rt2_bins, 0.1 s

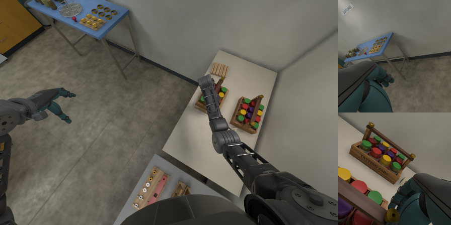R 512 -380 955, 0 1 -100, -64 -77 -1, 19, tips 15 29 124, 23 63 126, 6 62 125, -10 43 55. L 460 363 1290, 0 0 -100, -100 0 0, 96, tips 15 12 123, 21 -106 124, 4 -106 125, -13 -107 122. Base. Camera 213 -10 1722, 33 -6 -94, -18 -98 0

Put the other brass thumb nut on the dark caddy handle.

0 128 128 128 128 128 128 245 128 128 128 128 128 128 128 128 128 128 128 128 128 128 128 128 128 128 0 128 128 128 128 128 128 128 128 128 128 128 128 128 128 128
